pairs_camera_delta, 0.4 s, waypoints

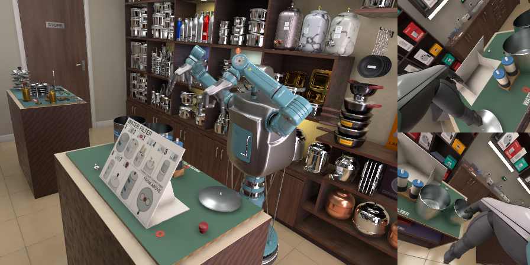R -104 -258 1488, -7 94 34, -90 9 -43, 96, tips 15 -12 123, 21 106 124, 4 106 125. L 53 -88 1075, -7 94 34, 91 -7 40, 62, tips 15 6 124, 16 -98 125, 6 -44 75. Base. Camera 632, 7 -94 -34

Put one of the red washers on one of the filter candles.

R: position x=+0 y=+0 z=+0 | L: position x=-34 y=+59 z=+72 rotation rx=-1.8 ry=+20.0 rz=+7.1 grip=-29 thumb thumb_x=+0 thumb_y=-19 thumb_z=-15 index index_x=+1 index_y=+22 index_z=-18 middle middle_x=+0 middle_y=+0 middle_z=+0
